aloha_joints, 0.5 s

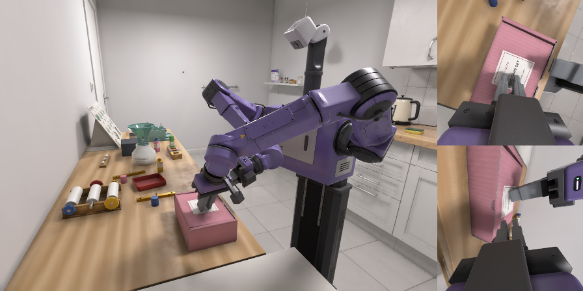R joints 120 3 61 123 -92 -118 65, 465 -3 107, 91 -16 -38, 41 26 87, 12. L joints 129 17 38 88 -4 -55 -51, 545 40 85, 0 -44 -90, -100 2 0, 14. Torso joints 676. Base. Camera 855 575 447, -53 -80 -28, -83 55 1
[2.257, 0.300, 0.666, 1.536, -0.065, -0.968, -0.889, 0.15, 2.091, 0.056, 1.061, 2.150, -1.597, -2.064, 1.138, 0.13, 0.676, 0.000, 0.000, 0.000]

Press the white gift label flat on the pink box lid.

[2.252, 0.298, 0.665, 1.532, -0.064, -0.971, -0.888, 0.15, 2.110, 0.083, 1.062, 2.180, -1.589, -2.066, 1.137, 0.13, 0.675, 0.000, 0.000, 0.000]
